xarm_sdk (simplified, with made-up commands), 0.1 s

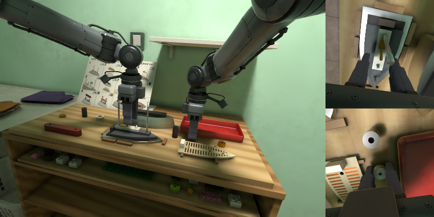R 376 -202 44, 0 0 -100, 100 2 0, 24. L 316 17 92, -1 0 -100, 100 3 -1, 39. Base. Camera -204 -221 321, 92 22 -31, 25 -97 7
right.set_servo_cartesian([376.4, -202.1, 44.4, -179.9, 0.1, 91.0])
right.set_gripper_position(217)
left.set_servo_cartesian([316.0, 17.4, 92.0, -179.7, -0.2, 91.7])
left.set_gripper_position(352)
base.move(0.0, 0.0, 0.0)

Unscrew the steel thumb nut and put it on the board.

right.set_servo_cartesian([376.8, -202.8, 35.6, -180.0, 0.2, 91.1])
right.set_gripper_position(0)
left.set_servo_cartesian([315.6, 17.8, 68.1, -179.8, 0.1, 91.7])
base.move(0.0, -0.2, 0.0)
